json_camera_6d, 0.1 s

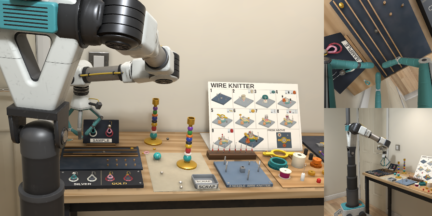R -323 133 1601, -6 93 35, -83 15 -54, 25, tips 0 -19 167, 16 10 167, -16 9 167. Base. Camera 720, 7 -94 -33
{"arm": {"position": [-0.323, 0.133, 1.601], "rotation": [0.561, 0.323, -0.762, -0.826, 0.154, -0.543], "gripper": 0.025, "thumb": [0.000, -0.019, 0.167], "index": [0.016, 0.010, 0.167], "middle": [-0.016, 0.009, 0.167]}, "base": [0.000, 0.000, 0.000]}

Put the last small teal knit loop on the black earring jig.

{"arm": {"position": [-0.359, 0.115, 1.640], "rotation": [0.821, 0.257, -0.509, -0.567, 0.272, -0.777], "gripper": 0.025, "thumb": [0.000, -0.019, 0.167], "index": [0.017, 0.010, 0.167], "middle": [-0.015, 0.009, 0.167]}, "base": [0.000, 0.000, 0.000]}
